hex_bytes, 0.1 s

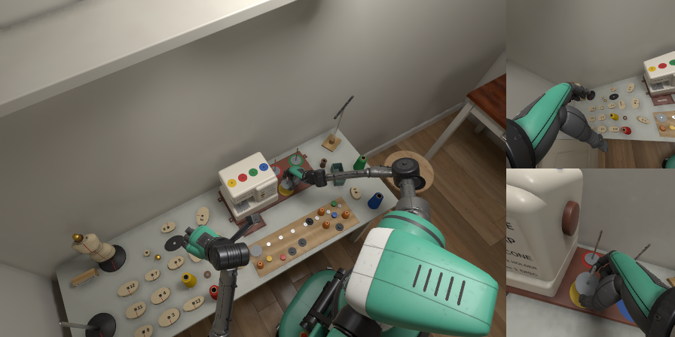R 110 1433 701, -38 91 -15, -39 -1 92, 31, tips 15 14 124, 15 75 125, 6 45 62, -10 42 56, -22 41 51. L -145 890 249, 0 100 0, 79 0 -62, 96, tips 15 12 123, 21 -106 124, 4 -106 125, -13 -107 122, -28 -104 102. Base. Camera 1507, -3 88 48, 100 4 0

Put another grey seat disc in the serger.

7C47FA88C800800800D64800800800800800800800800800800800800800800800800800800800800800000800800800800800800800800800800800800800800800800800800
